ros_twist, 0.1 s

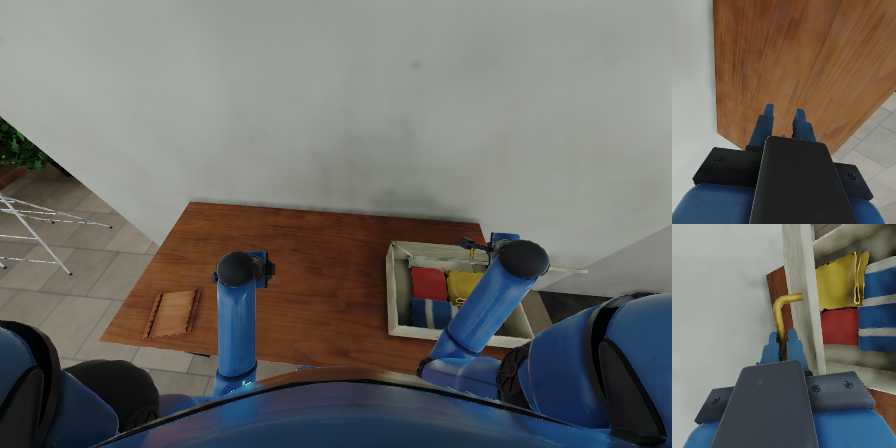R 408 -465 392, 52 -42 -75, -79 11 -60, 13. L 410 198 307, 41 0 -91, -91 0 -41, 30. Base. Camera 104 -3 948, 60 -2 -80, -4 -100 0

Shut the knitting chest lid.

right_twist: {linear: {x: -0.086, y: 0.013, z: -0.064}, angular: {x: 0.28, y: -0.08, z: 0.20}}
right_gripper: {position: 0.013}
left_twist: {linear: {x: 0.000, y: 0.000, z: 0.000}, angular: {x: 0.00, y: 0.00, z: 0.00}}
left_gripper: {position: 0.030}
cmd_vel: {linear: {x: 0.000, y: 0.000}, angular: {z: 0.00}}
